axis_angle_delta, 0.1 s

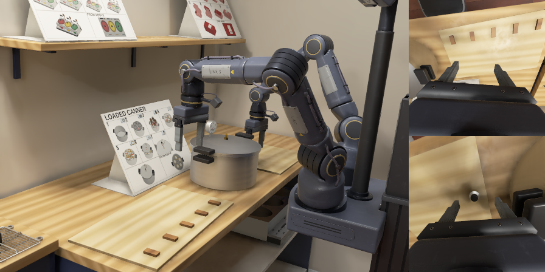R 456 -258 89, -1 1 -100, 17 98 0, 84. L 432 340 232, 0 0 -100, 19 98 0, 84. Base. Camera -241 1505 613, 46 -85 -25, -87 -49 7

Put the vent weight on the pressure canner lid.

right position: 0.0 -0.3 -1.4; rotation: -0.32 -0.38 0.87 0.6
left position: -0.1 0.2 0.0; rotation: -0.10 -0.11 0.99 0.9
base: 0.0 0.0 0.0
